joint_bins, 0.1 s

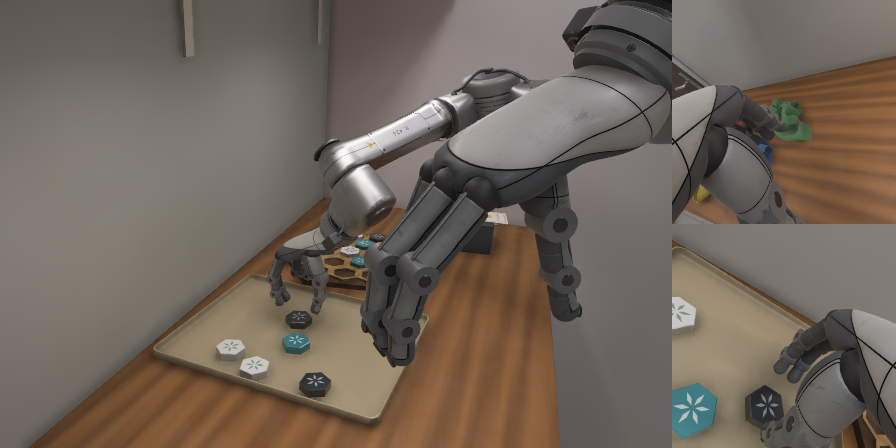R joints 31 81 -45 94 -135 65 -98, 571 -555 48, 0 0 -100, 65 -76 0, 49, tips 13 18 134, 26 83 135, 7 83 135, -11 44 71. L joints 88 41 -64 119 61 -98 92, 613 5 351, 0 0 -100, -100 0 0, 104, tips 9 10 133, 25 -112 135, 6 -113 135, -11 -113 131. Torso joints 778. Base. Camera 793 254 514, -31 -88 -36, -95 32 4

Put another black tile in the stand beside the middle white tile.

128 127 128 127 127 127 128 121 128 128 128 128 128 128 128 128 128 128 128 128 128 128 128 128 128 128 128 255 128 128 128 128 128 128 128 128 128 128 128 128 128 128 128 128
